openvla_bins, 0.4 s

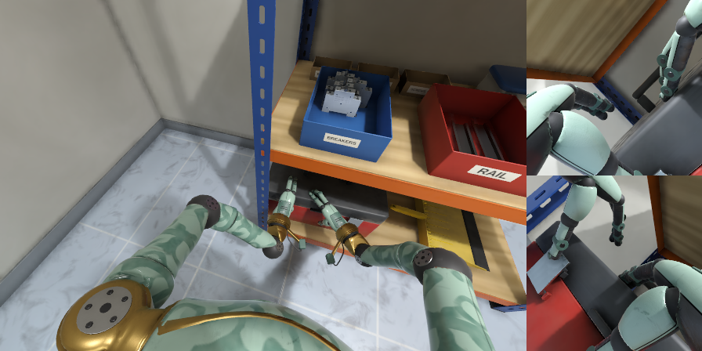R 176 112 696, -28 -5 96, -31 -94 -14, 81, tips 13 -10 103, 18 97 101, 4 99 102. L 89 59 685, 20 -21 96, -17 95 25, 81, tips 13 11 103, 18 -89 104, 3 -89 105. Camera 866, 0 -60 -80

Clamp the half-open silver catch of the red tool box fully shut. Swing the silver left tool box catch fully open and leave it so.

126 131 126 129 128 127 253 128 128 128 128 123 130 128 122 129 132 113 138 128 128 128 255 128 128 128 128 128 128 128 128 128
